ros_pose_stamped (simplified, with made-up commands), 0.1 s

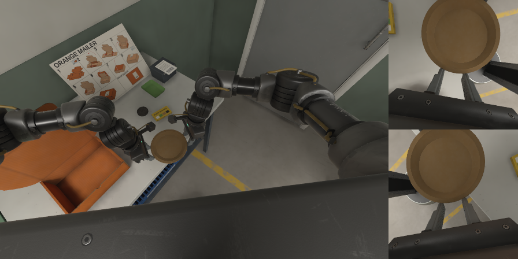R 449 -21 138, -7 24 -97, 96 28 0, 39. L 401 141 138, 7 -24 -97, -96 -29 0, 40. Base. Head -7 60. Camera 115 -8 791, 49 -6 -87, -12 -99 0
right_pose: {position: {x: 0.4490, y: -0.0209, z: 0.1378}, orientation: {x: -0.596, y: -0.793, z: -0.076, w: 0.100}}
right_gripper: {position: 0.0389}
left_pose: {position: {x: 0.4013, y: 0.1409, z: 0.1380}, orientation: {x: 0.796, y: -0.592, z: 0.101, w: 0.075}}
left_gripper: {position: 0.0396}
base: {forward: 0.0000, left: 0.0000, turn_left: 0.000}
head: {pan: -0.120, tilt: 1.050}

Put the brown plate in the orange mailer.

right_pose: {position: {x: 0.4486, y: -0.0174, z: 0.1384}, orientation: {x: -0.593, y: -0.795, z: -0.079, w: 0.104}}
left_pose: {position: {x: 0.4028, y: 0.1376, z: 0.1389}, orientation: {x: 0.795, y: -0.593, z: 0.104, w: 0.079}}
base: {forward: -0.0056, left: 0.0000, turn_left: 0.003}
head: {pan: -0.122, tilt: 1.048}
